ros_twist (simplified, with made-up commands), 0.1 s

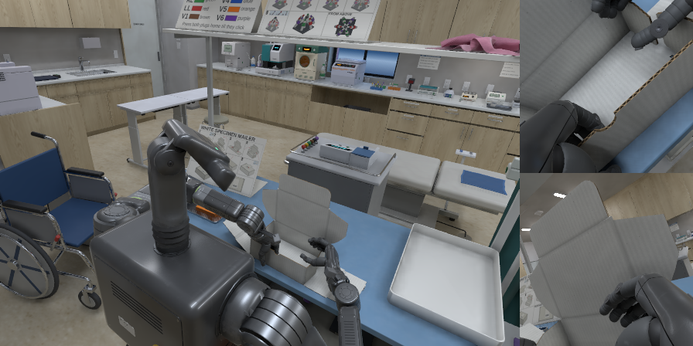R 498 -81 91, 18 94 -29, 89 -3 46, 45, tips 16 17 125, 21 76 126, 4 76 126, -12 77 122, -23 79 109. L 428 42 18, -17 2 -99, -97 18 17, 15, tips 15 -33 123, 22 -62 124, 4 -64 123, -12 -63 121, -28 -66 109. Base. Camera -287 -373 788, 75 48 -45, 56 -83 4

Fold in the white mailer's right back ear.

right_twist: {linear: {x: 0.000, y: 0.000, z: 0.000}, angular: {x: 0.00, y: 0.00, z: 0.00}}
right_gripper: {position: 0.045}
right_thumb: {thumb_x: -0.010, thumb_y: 0.019, thumb_z: 0.001}
right_index: {index_x: 0.000, index_y: 0.000, index_z: 0.000}
right_middle: {middle_x: 0.000, middle_y: 0.000, middle_z: 0.000}
right_ring: {ring_x: 0.000, ring_y: 0.000, ring_z: 0.000}
right_little: {little_x: 0.010, little_y: 0.000, little_z: -0.001}
left_twist: {linear: {x: 0.002, y: -0.002, z: 0.018}, angular: {x: -0.04, y: -0.16, z: 0.04}}
left_gripper: {position: 0.033}
left_thumb: {thumb_x: 0.002, thumb_y: 0.015, thumb_z: 0.007}
left_index: {index_x: -0.011, index_y: -0.030, index_z: 0.003}
left_middle: {middle_x: 0.000, middle_y: -0.006, middle_z: 0.012}
left_ring: {ring_x: 0.000, ring_y: -0.018, ring_z: -0.007}
left_little: {little_x: -0.003, little_y: -0.013, little_z: 0.001}
cmd_vel: {linear: {x: 0.000, y: 0.000}, angular: {z: 0.00}}
